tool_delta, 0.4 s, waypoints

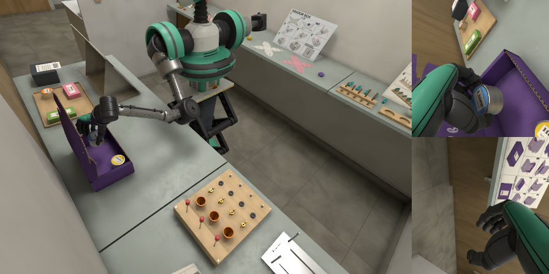R -106 666 1453, -62 59 52, -54 16 -83, 44, tips 15 17 124, 21 76 125, 4 76 126, -13 77 121, -28 79 109. L -363 633 547, -25 94 -23, 66 0 -75, 45, tips 14 -17 124, 22 -79 125, 3 -76 126, -13 -70 121, -27 -72 109. Base. Camera 1574, 8 73 68, 99 -11 0

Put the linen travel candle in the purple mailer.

R500500500500500500501t500499500i500499500m500500500r500500500l500500500 L485574518499500501486t503463489i499523495m501513497r500500500l500500500 B500500500
